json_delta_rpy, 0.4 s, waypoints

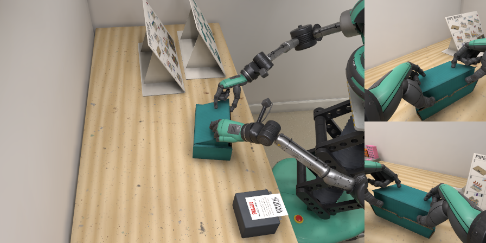R 536 110 113, 9 50 -86, 97 17 20, 30, tips 15 15 125, 15 75 126, 6 44 71, -10 41 63, -22 39 57. L 522 232 111, 21 -48 -85, -98 -6 -21, 43, tips 15 -7 124, 15 -86 125, 6 -43 74, -10 -40 66, -22 -39 60. Base. Camera 499 1038 1001, 14 -67 -73, -97 -23 2

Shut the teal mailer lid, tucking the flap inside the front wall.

{"right": {"position": {"x": -4.0, "y": 0.6, "z": -14.9}, "rotation": {"roll": 1.8, "pitch": -7.4, "yaw": 0.4}, "grip": 0.26, "thumb": {"thumb_x": 0.9, "thumb_y": 3.3, "thumb_z": -1.0}, "index": {"index_x": 0.1, "index_y": -2.2, "index_z": -1.0}, "middle": {"middle_x": 0.0, "middle_y": -0.1, "middle_z": 1.1}, "ring": {"ring_x": 0.0, "ring_y": 0.0, "ring_z": 0.5}, "little": {"little_x": 0.3, "little_y": 0.1, "little_z": 0.0}}, "left": {"position": {"x": -4.4, "y": -1.1, "z": -13.5}, "rotation": {"roll": 0.3, "pitch": -7.7, "yaw": -0.5}, "thumb": {"thumb_x": 0.0, "thumb_y": 0.3, "thumb_z": 0.1}, "index": {"index_x": 0.0, "index_y": -0.2, "index_z": 0.0}, "middle": {"middle_x": 0.0, "middle_y": 0.0, "middle_z": 0.1}, "ring": {"ring_x": -0.1, "ring_y": -0.4, "ring_z": -0.2}, "little": {"little_x": 0.1, "little_y": -0.1, "little_z": 0.0}}}
